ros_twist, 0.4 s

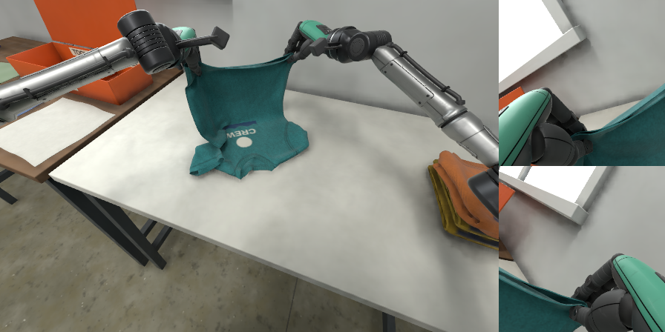R 782 -162 195, 54 35 -77, 73 26 63, 0, tips 16 39 125, 22 53 126, 4 48 126, -13 47 121, -27 49 110. L 707 80 196, 49 -13 -86, -87 -3 -49, 0, tips 14 -41 125, 17 -53 126, 3 -49 126, -13 -47 122, -28 -49 109. Base. Head -4 36. Camera 176 -6 423, 67 -6 -74, -7 -100 1

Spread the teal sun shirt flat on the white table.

right_twist: {linear: {x: 0.062, y: 0.019, z: -0.117}, angular: {x: 0.02, y: -0.02, z: -0.04}}
right_gripper: {position: 0.000}
right_thumb: {thumb_x: 0.000, thumb_y: 0.000, thumb_z: 0.000}
right_index: {index_x: 0.000, index_y: 0.000, index_z: 0.000}
right_middle: {middle_x: 0.000, middle_y: 0.000, middle_z: 0.000}
right_ring: {ring_x: 0.000, ring_y: 0.000, ring_z: 0.000}
right_little: {little_x: 0.000, little_y: 0.000, little_z: 0.000}
left_twist: {linear: {x: 0.060, y: 0.022, z: -0.115}, angular: {x: 0.01, y: 0.08, z: 0.06}}
left_gripper: {position: 0.000}
left_thumb: {thumb_x: 0.000, thumb_y: 0.000, thumb_z: 0.000}
left_index: {index_x: 0.000, index_y: 0.000, index_z: 0.000}
left_middle: {middle_x: 0.000, middle_y: 0.000, middle_z: 0.000}
left_ring: {ring_x: 0.000, ring_y: 0.000, ring_z: 0.000}
left_little: {little_x: 0.000, little_y: 0.000, little_z: 0.000}
cmd_vel: {linear: {x: 0.000, y: 0.000}, angular: {z: 0.000}}
head: {pan: 0.00, tilt: 0.00}
